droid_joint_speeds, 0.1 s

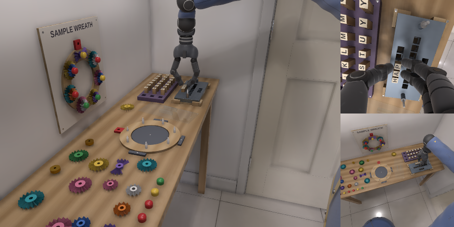R joints 121 47 -131 89 -73 21 -77, 823 -467 59, -1 1 -100, -91 -41 1, 16, tips 0 -20 176, 15 19 178, -15 19 178. Torso joints 509. Base. Camera 218 540 478, 51 -74 -45, -83 -56 0

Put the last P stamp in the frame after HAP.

[0.09, -0.03, 0.04, 0.00, -0.11, 0.07, -0.01, 0.89, 0.000, 0.000, 0.000, 0.000, 0.000, 0.000, 0.000, 0.000, 0.000, 0.001, 0.000, 0.000, 0.00]
